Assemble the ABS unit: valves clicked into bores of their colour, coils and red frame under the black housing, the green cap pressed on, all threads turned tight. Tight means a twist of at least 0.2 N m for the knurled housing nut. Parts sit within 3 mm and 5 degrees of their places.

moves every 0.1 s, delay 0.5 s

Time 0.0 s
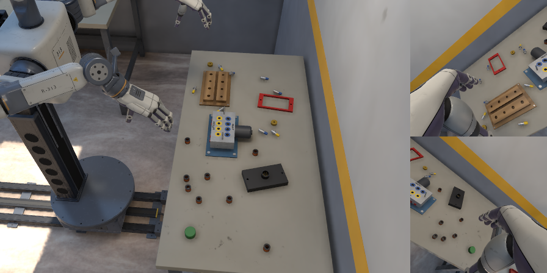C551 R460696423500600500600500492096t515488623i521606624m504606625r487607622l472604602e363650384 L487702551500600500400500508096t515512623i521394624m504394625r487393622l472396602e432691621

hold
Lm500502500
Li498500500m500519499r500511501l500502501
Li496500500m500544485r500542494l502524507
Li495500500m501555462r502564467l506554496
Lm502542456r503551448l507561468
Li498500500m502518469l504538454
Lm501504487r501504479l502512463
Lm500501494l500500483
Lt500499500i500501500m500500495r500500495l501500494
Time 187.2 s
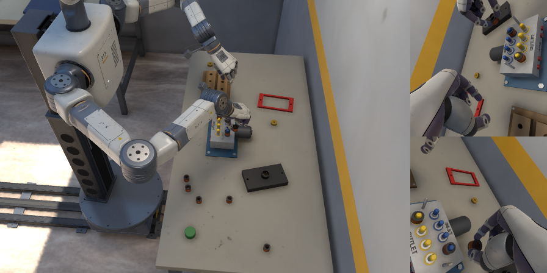C551 R525756473501600500585500553008t515530624i515561626m506544566r490541559l479541553e454705394 L521752529520597517435500576014t515474624i515433626m506456574r490459566l479461559e473708619

Rt500505499i500496499m500499501r500500501l501499501
Rt501505499m500499502r500500502l501499502
Rm500499503r500499502
R499500500500504499500r500499502
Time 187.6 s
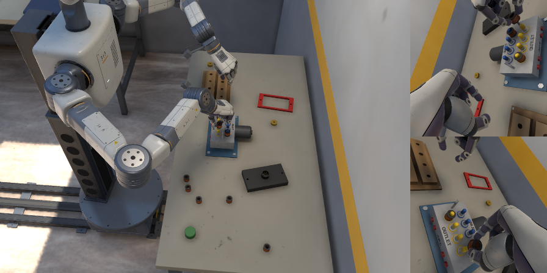C551 R513759477500600500582500558007t515530624i516560625m506545563r490543556l478542551e452708391 L521752529520597517435500576014t515474624i515433626m506457574r490459566l479461559e473709619

R498501501499510498500
R497503502499513497500
R497504502499512497500
R498507501499508498500
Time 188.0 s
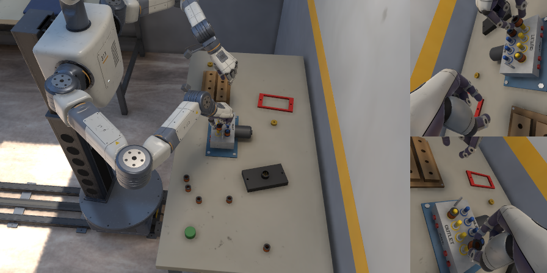C551 R513761477500600500581500558008t515530624i515561626m506544564r490542557l479541552e452708391 L521752529520597517435500576014t515474624i515433626m506457574r490459566l479461559e473709619

R499510500
R500512500
R500511500
R500509500
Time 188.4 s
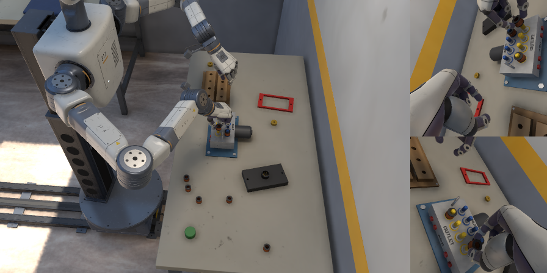C551 R512762478502600499587499549008t516530624i515561626m506544566r490541559l479541553e452709392 L521752529520597517435500576014t515474624i515433626m506457574r490459566l479461559e473709619

R500508500
R500506500
hold
R500501500
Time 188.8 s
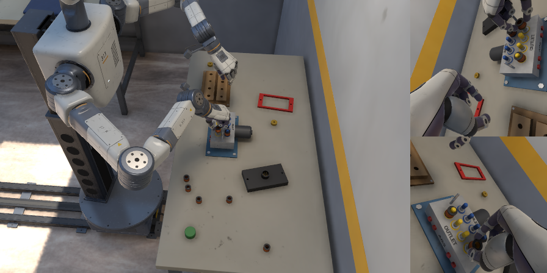C551 R512765478504600498590498543008t516530624i515562626m506544566r490541559l479541553e452712393 L521752529520597517435500576014t515474624i515433626m506457574r490459566l479461559e473709619

hold
hold
Rt500503499i501495499m500500501l500500501 L495500511500504500500
R500498500t500501500i500498500m500500501l500500501 L490500524500510500500
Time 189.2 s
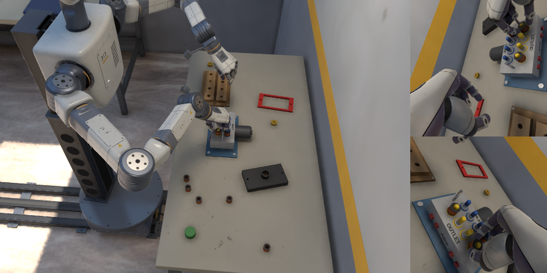C551 R512769478504600498590498543007t516530624i515562626m506544566r490541559l479541553e452714393 L521752529520597517435500576014t515474624i515433626m506457574r490459566l479461559e473709619

R499492501t500499500i500501500m500500499l500500499 L484500537500515500500
R499484501t500497500i499503500m500500499l500500499e502488499 L481500542500518500500
R499478500500501500500t500496500i499505500 L480500543500518500500
R498476496500502501500t500497500i499506500m500500501r500500501l500500501 L481500543500518500500
R490484484501504501500t500499500m500501503r500500502l501498502 L483500538500517501500
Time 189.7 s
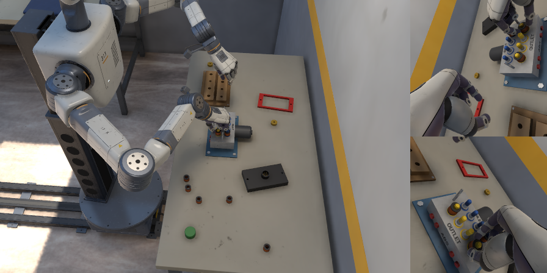C551 R512769478504600498590498543007t516530624i515562626m506544566r490541559l479541553e452714393 L521752530520597516437500577014t515474624i515433626m506457574r490459566l479461559e472708621

R481492468501505501500i500501499m500500504l501498503 L487500531500514501500
R472503456501506501500m500500504r500500502l501498503 L492500517500508500500
R469508451501506501500m500501503r500500502l500500502
R468511450500506501500m500500502l500500502e449496468
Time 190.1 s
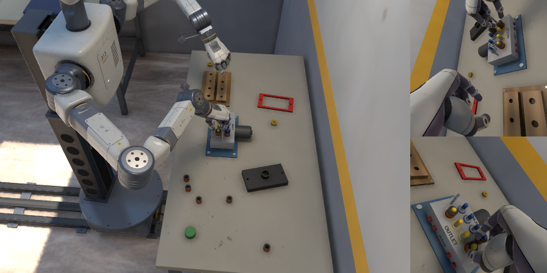C551 R512764478504600498590498543012t515527624i515564626m506544566r490541559l478541553e452710393 L514752546523597512455500590014t515474624i515433626m506457574r490459566l479461559e455704635

R469511450500506501500m500500502r500500502l500500502e445492470
R469511452500506501500m500500502r500500502
R469511452501506501500m500500502l500500502 L500500501
R469514452501506501500r500500502
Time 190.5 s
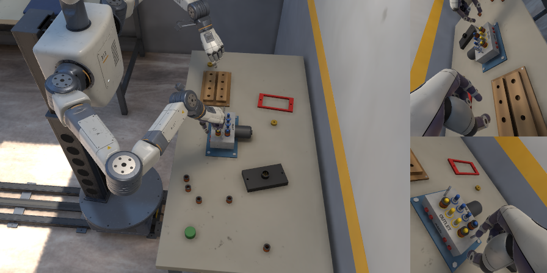C551 R505760467503600498593498537015t515526624i515568625m506544569r490541561l479539556e443708384 L509752558525597507473500596014t515474624i515433626m506457574r490459566l479461559e441700642

R472518456501507501500m500500502r500499501l500501501
R482525472500506501500r500499501
R493529488500504501500m500500501
R500521498500502501500
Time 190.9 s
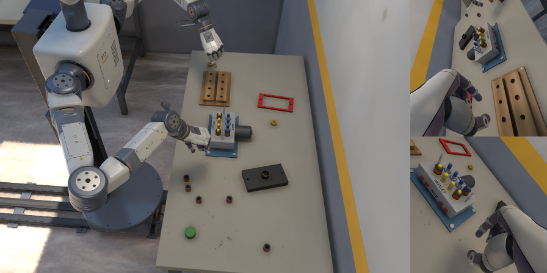C551 R493764447502600499596499529015t515526624i515568625m507544572r490541564l479538558e422706372 L509752558525597507473500596014t515474624i515433626m506457574r490459566l479461559e441700642

R501509500
R500501500
hold
hold
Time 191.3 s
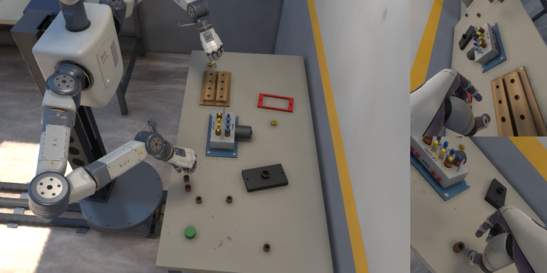C551 R482771431501600500598499520014t515526624i515568625m507544574r490541565l478539559e401704367 L508751558525597507473500596014t515474624i515433626m506457574r490459566l479461559e441700642

hold
hold
R501500500
hold
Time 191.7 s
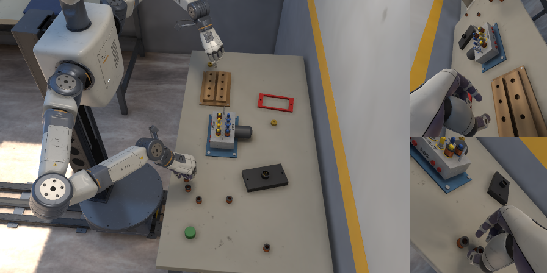C551 R482776430500600500598500518014t515526624i515568625m507544574r490540566l478539559e402706367 L509752558525597507473500596014t515474624i515433626m506457574r490459566l479461559e441700642

hold
hold
R503507505t499496500i500503500
R505514510
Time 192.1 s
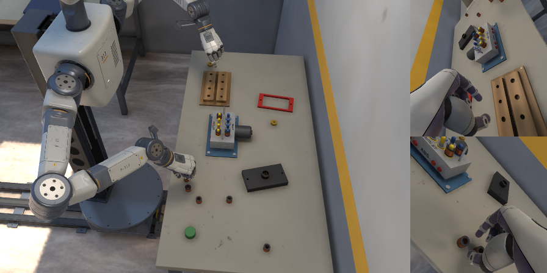C551 R482776430500600500598500518014t515526624i515568625m507544574r490540566l478539559e402706367 L509752558525597507473500596014t515474624i515433626m506457574r490459566l479461559e441700642

R504516510t500496500i500503500
R503514507
R501512503
R500510501
R500506500
hold
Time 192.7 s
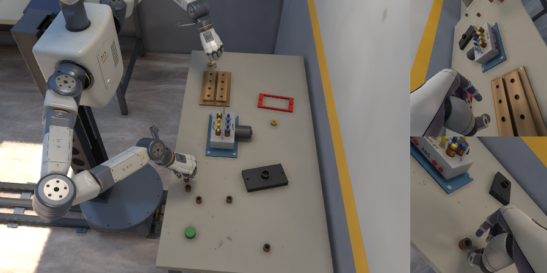C551 R483779432500600500598500518018t515524624i515570625m507544574r490540566l478539559e405708368 L508752558525597507473500596014t515474624i515433626m506457574r490459566l479461559e441700642

hold
hold
R500500499501500500500t500505500i500496500
hold
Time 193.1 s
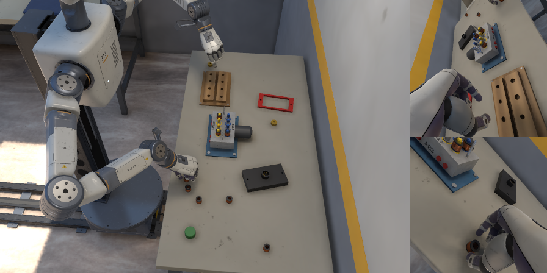C551 R483784434500600500598500518020t515522624i515571625m507544574r490540566l478539559e407711369 L508752558525597507473500596014t515474624i515433626m506457574r490459566l479461559e441700642

Ri500496500
R500499501499500500500t500504500i500496500
Ri500496500
Rt500504500i500496500
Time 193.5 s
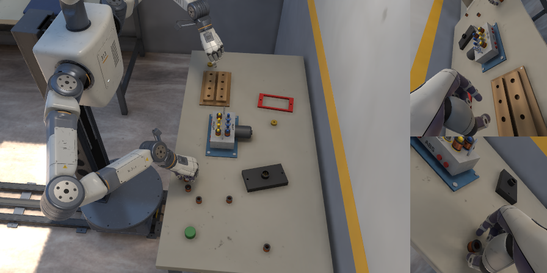C551 R483785434500600500598500518020t515522624i515571625m507544574r490540566l478539559e408711369 L508752558525597507473500596014t515474624i515433626m506457574r490459566l479461559e441700642

Rt500504500i501495500
Ri501495500
R500497500t500501499i500498499
R500492500500501500500t500506498i500494498m500500498r500500499l501500499
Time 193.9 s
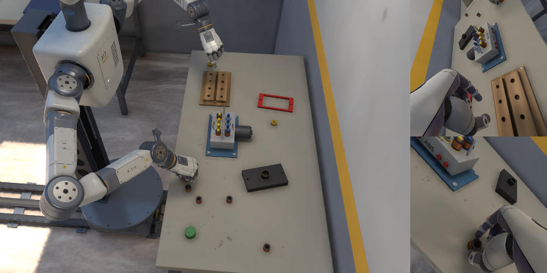C551 R483784434500600500598500518012t515528624i515566625m507544574r490540566l478539559e407711369 L508752558525597507473500596014t515474624i515433626m506457574r490459566l479461559e441700642

R500485500500502500500t501510497i501491497m500500497r500500497l501500497
R502480502500504500500e502493499
R509475511500508500500t501510497i502491497m500500497r500500497e518497504
R518474523500511500500m500500497r500500497l500500498e536502509
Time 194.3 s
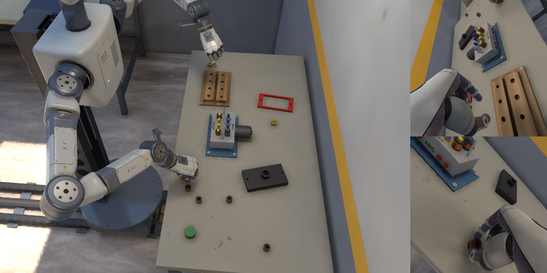C551 R483784434500600500598500518009t515530625i516563626m507544574r490540566l478539559e408711369 L508752558525597507473500596014t515474624i515433626m506457574r490459566l479461559e441700642

R526474533500513500500t501510497i502490497m500500497l501500498
R531475538500514500500i501490497m500500497r500500497l501501498
R532476540500514500500m500500497r500500497l500501498
R532476540500514500500m500500497l500500498
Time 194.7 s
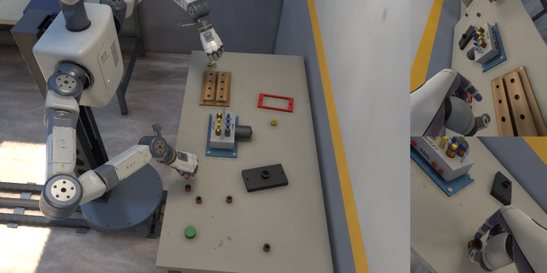C551 R484778434500600500599500514007t515531624i515562625m507544571r490540563l479539557e407709369 L508752558525597507473500596014t515474624i515433626m506457574r490459566l479461559e441700642

R532476540500514500500m500500497r499501498l500500498e559499538
R532476540500514500500
R532476539499513500500m500501497r499501498l500501499
R531477540499514500500
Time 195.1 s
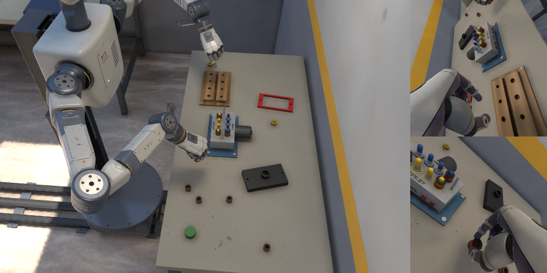C551 R494768447500600500600500496007t515531624i516562625m507544568r491540560l479540554e425711374 L509752558525597507473500596014t515474624i515433626m506457574r490459566l479461559e441700642

R531477540500514500500
R530481538500514500500r500502499l500501499e536490551
R525497531500515500500
R518517523500516499500
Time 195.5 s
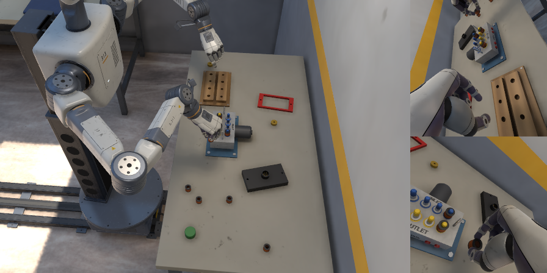C551 R507758463500600501597500477007t515531624i516562625m507544564r490541558l479540552e448712389 L508752558525597507473500596014t515474624i515433626m506457574r490459566l479461559e441700642

R509531512500513499500
R504531504500509499500
R500520499500505500500
hold
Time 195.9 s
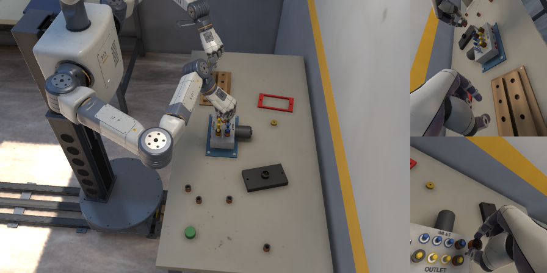C551 R519750479499600500591501459007t515531624i516562625m507545562r490542556l478541551e465709409 L508752558525597507473500596014t515474624i515433626m506457574r490459566l479461559e441700642

hold
hold
hold
R501503500500500501500
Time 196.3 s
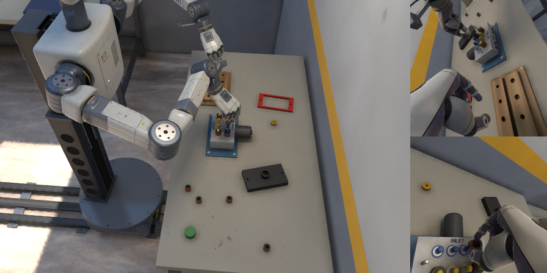C551 R523761483500600500583500444007t515531624i516562625m507545562r490543556l478542551e470714420 L509752558525597507473500596014t515474624i515433626m506457574r490459566l479461559e441700642

R501507500
R500510501500500501500
R500511500
R500512500
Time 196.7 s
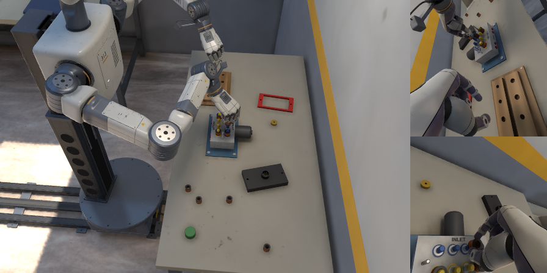C551 R523762483500600500583500444007t515531624i516562625m507545562r490543556l478542551e469715420 L508752558525597507473500596014t515474624i515433626m506457574r490459566l479461559e441700642

R500512500e499502499
R500510500
R500508500
R500505500
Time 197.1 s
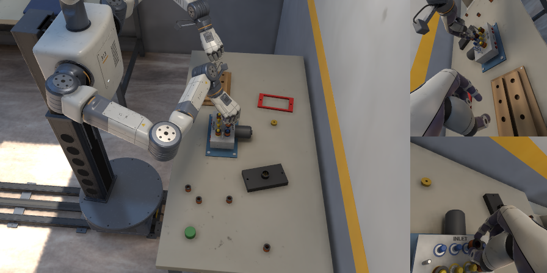C551 R523764483499600500583501444007t515531624i516562625m507545562r490543556l478542551e469716421 L508752558525597507473500596014t515474624i515433626m506457574r490459566l479461559e441700642

hold
hold
hold
hold
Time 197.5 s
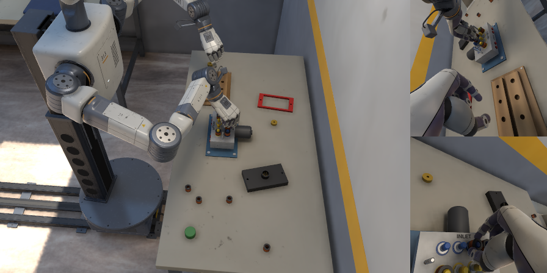C551 R523769483499600500583501444007t515531624i516562625m507545562r490543556l478542551e469718421 L508752558525597507473500596014t515474624i515433626m506457574r490459566l479461559e441700642

R500501500
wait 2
Rt501505499i501495499
R500499499t499500500i500499500
R500493499t500498500i500502500
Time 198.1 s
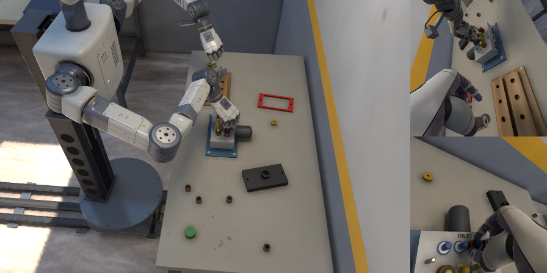C551 R523769483499600500583501444007t515531624i516562625m507545562r490543556l478542551e469718421 L508752558525597507473500596014t515474624i515433626m506457574r490459566l479461559e441700642

R500486500t500497500i500503500
R500479500500498500500
R499475499500495500500t500499500m500500501
R497470494500489500500t500499500i500502500m500499505r500499502l500500503
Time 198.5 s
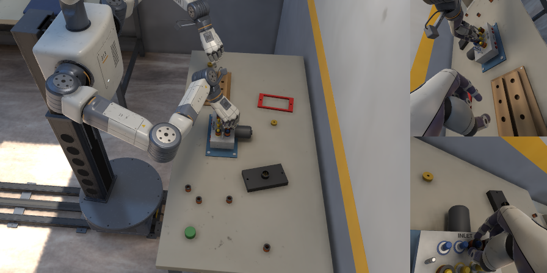C551 R523770483499600500583501444008t516531624i516562625m507545562r490543556l478542551e469719421 L508752558525597507473500596014t515474624i515433626m506457574r490459566l479461559e441700642

R493469488500484500500m500499506r500498506l500499504
R484483473500482500500t500499500m499500506r500499505l501498506e481487459
R476501461500481500500m499500506r500497504l501499503e468495446
R471513453500481500500r500498503e457500440
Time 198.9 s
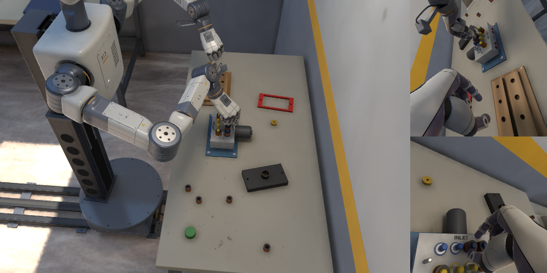C551 R522764483499600500583501445012t515528624i516565625m507545562r490543556l478542551e469717420 L508752558525597507473500596014t515474624i515433626m506457574r490459566l479461559e441700642

R471516451501481500500i499500500m500499504r500499503l500500502
R471516451501481500500m500500502r500500502
R470516451500481500500m500500502r500500502
R470516451500481500500t500499501m500500501r500501502
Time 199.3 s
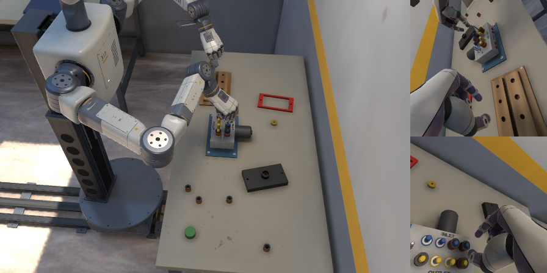C551 R518755476499600500593501464014t515527624i516567625m506544569r490541561l478540556e466711410 L509752558525597507473500596014t515474624i515433626m506457574r490459566l479461559e441700642

R470516451500481500500l500499501
R471516451500481500500e432487469
R471515452500481500500e435484477
R471516452501481500500l501500501e437482483
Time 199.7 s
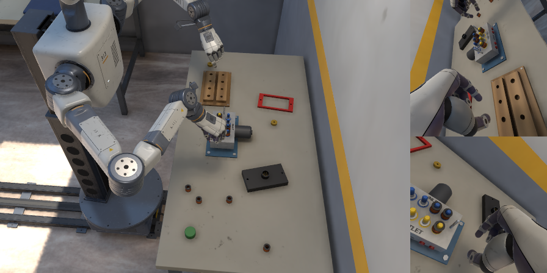C551 R507761457500600500599500490014t515527624i515567625m506544573r490539564l478540558e446711387 L508752558525597507473500596014t515474624i515433626m506457574r490459566l479461559e441700642

R473516454501482500500
R480518465500484500500
R488520477500487500500
R494515489500492500500
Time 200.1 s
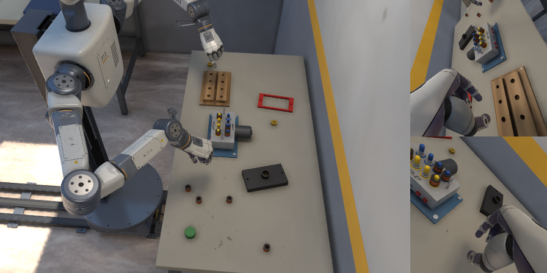C551 R495767437500600499599500516015t515526625i515567625m506543574r490540566l478539559e420709372 L508752558525597507473500596014t515474624i515433626m506457574r490459566l479461559e441700642

hold
R500501500
R500500501
hold
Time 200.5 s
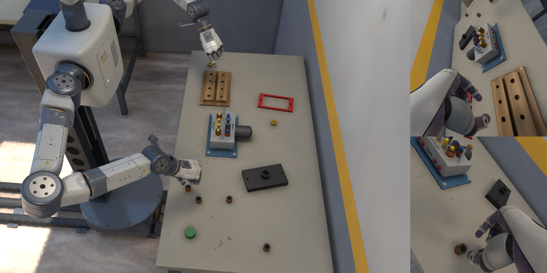C551 R485774421500600500592500539015t515526625i515567625m506543574r490540566l479539560e398703367 L508752558525597507473500596014t515474624i515433626m506457574r490459566l479461559e441700642

hold
hold
R500500501
hold
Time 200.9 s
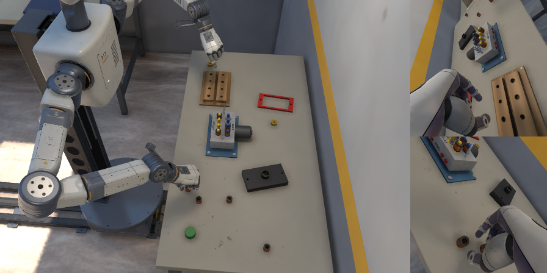C551 R484777419500600500590500543015t515526625i515567625m506543574r490540566l479539560e396703367 L508752558525597507473500596014t515474624i515433626m506457574r490459566l479461559e441700642

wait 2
R501507506t500496500i500504500
R502513511
R502515511
R501513507
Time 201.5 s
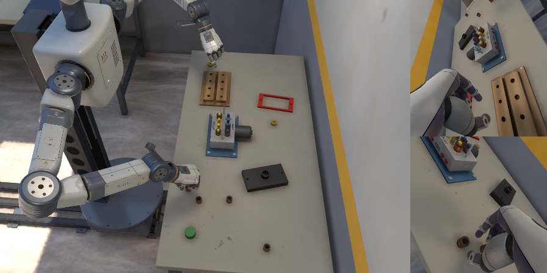C551 R484776420500600500590500543015t515526625i515567625m506543574r490540566l479539560e397703367 L508752558525597507473500596014t515474624i515433626m506457574r490459566l479461559e441700642

R500512503
R499511501
R500506500
hold
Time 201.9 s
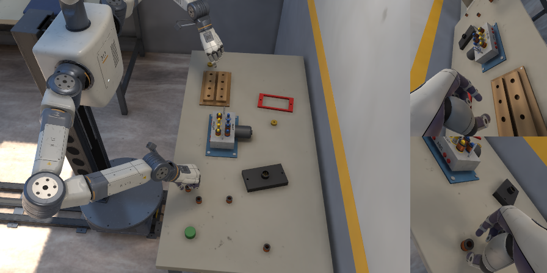C551 R485780422500600500590500543019t515523625i515571625m506544574r490540566l479539560e399704367 L508752558525597507473500596014t515474624i515433626m506457574r490459566l479461559e441700642

hold
hold
hold
hold
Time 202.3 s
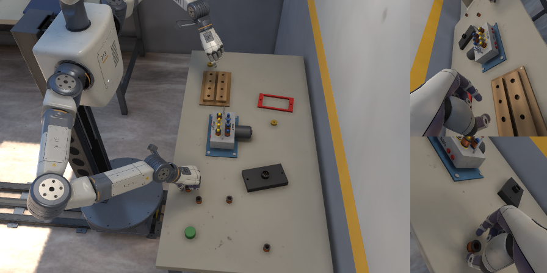C551 R485784423500600500590500543020t515522625i515571625m506544574r490540566l479539560e401706367 L508752558525597507473500596014t515474624i515433626m506457574r490459566l479461559e441700642

R500500499
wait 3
R500500499501500501500t500507500i500495500
hold
R500500500500500500500t500507500i500495500
Rt500506500i500495500
Rt500505500i500495500
Rt500506500i500495500
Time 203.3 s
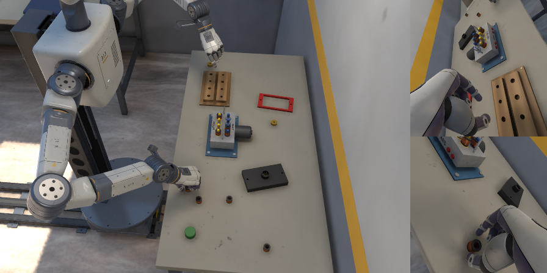C551 R485784423500600500590500543020t515522625i515571625m506544574r490540566l479539560e401706367 L508752558525597507473500596014t515474624i515433626m506457574r490459566l479461559e441700642

Rt500503499i500497499
Rt501508497i501493498m500500498r500500498l500500498
R500497500t501512496i502489497m500500497r500500497
R501492502t501512496i502489497m500500497l501500497
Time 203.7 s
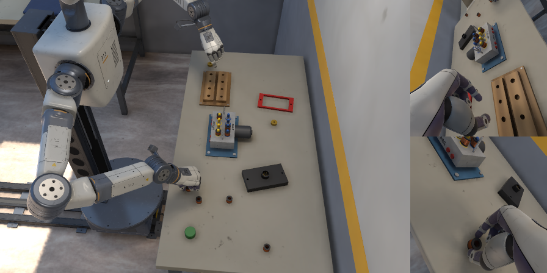C551 R485784423500600501590500543010t515530625i515566625m506543574r490540566l479539560e401706367 L508752558525597507473500596014t515474624i515433626m506457574r490459566l479461559e441700642

R504489509t501512496i502488496m500500497r500500497
R508487518500499500500m500500497r500500497l501500497
R514484530m500500497r500500497
R519480538499498500500t501512497m500500497r500500497l500500498
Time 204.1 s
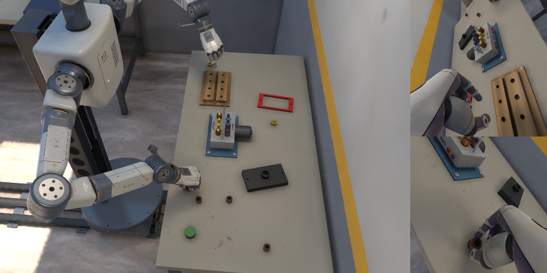C551 R485784423500600501590500543007t515532625i515564626m506544573r490540565l479539559e401706367 L508752558525597507473500596014t515474624i515433626m506457574r490459566l479461559e441700642

R522479545m500500497r500500497l500500498e543506510
R523477547500498500500e546504513
R523477548i501489497m500500497r500501497l500501498e547503516
R522477548500498500500e548503520
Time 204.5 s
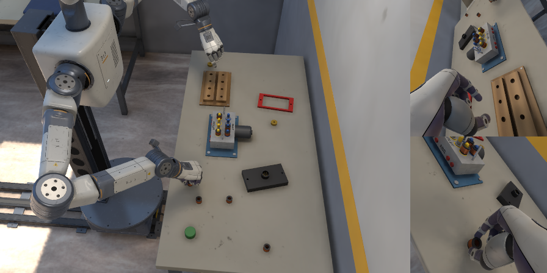C551 R487780428500600501590500544006t515532624i516563625m506544569r490540562l479539556e403706367 L508752558525597507473500596014t515474624i515433626m506457574r490459566l479461559e441700642

R522477548500498499500e548499523
R522477547500498499500m500501498r499501499l500501499e547499527
R523476548e546496529
R522477547500498500500
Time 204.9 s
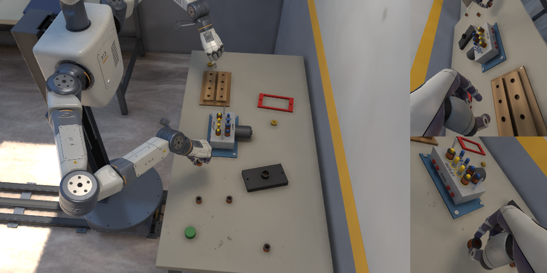C551 R496771445500600500589500546006t515532624i516563625m506544566r490540559l479539553e419708371 L508752558525597507473500596014t515474624i515433626m506457574r490459566l479461559e441700642

R522481547r500502499l500501499
R520488543500498500500
R514505529
R506519512
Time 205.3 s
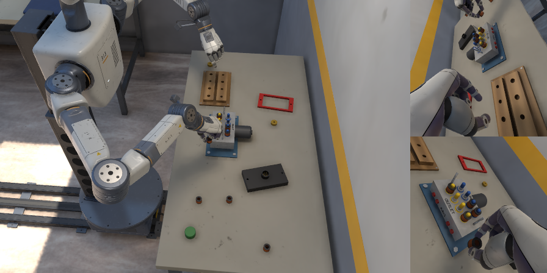C551 R504762465500600500588500548007t515532624i515564625m507544563r490541557l478541552e437709380 L508752558525597507473500596014t515474624i515433626m506457574r490459566l479461559e441700642

R501520501500499500500
hold
hold
hold
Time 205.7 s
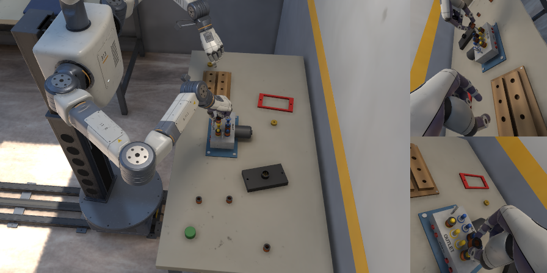C551 R513756483500600500587500550007t515532624i515564625m507545563r490543556l478542551e454707394 L508752558525597507473500596014t515474624i515433626m506457574r490459566l479461559e441700642

hold
hold
R498502500501500500500
R496504500502500500500
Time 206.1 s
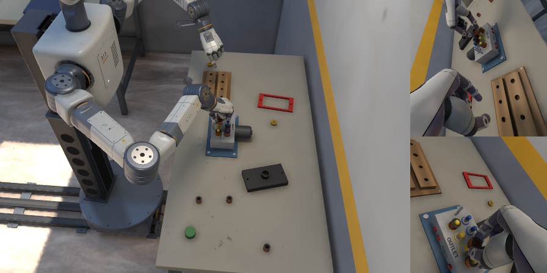C551 R514762484500600500586500551007t515532624i515564625m507545563r490543556l478542551e456711397 L508752558525597507473500596014t515474624i515433626m506457574r490459566l479461559e441700642

R496506500
R498507499
R500509499
R501511499
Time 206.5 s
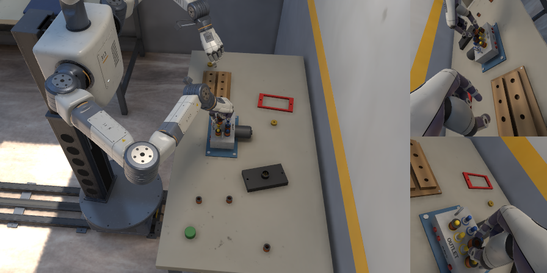C551 R514762484500600500586500551007t515532624i515564625m507545563r490543556l478542551e456711397 L508752558525597507473500596014t515474624i515433626m506457574r490459566l479461559e441700642

R500511500
R500510500
R500508501
R500506501e501500501
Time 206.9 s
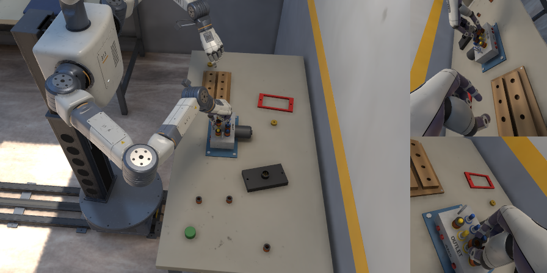C551 R512764484500600501586499551007t515532624i515564625m507545563r490543556l478542551e455712396 L508752558525597507473500596014t515474624i515433626m506457574r490459566l479461559e441700642

R500504500
hold
R500500500
hold
